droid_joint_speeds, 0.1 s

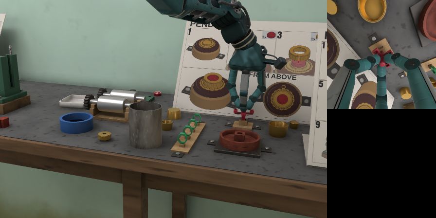R joints 12 40 40 -28 -48 -135, 620 -151 62, 0 0 -100, -72 69 0, 10, tips 0 -12 153, 13 7 153, -11 7 152. Torso joints 795. Base. Camera -237 -468 317, 80 53 -29, 56 -83 1

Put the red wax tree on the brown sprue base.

[0.00, 0.00, 0.00, 0.00, 0.00, 0.00, 0.95, 0.000, 0.015, -0.002, -0.017, -0.011, -0.006, 0.000, 0.000, 0.000, 0.000, 0.000, 0.000, 0.00]
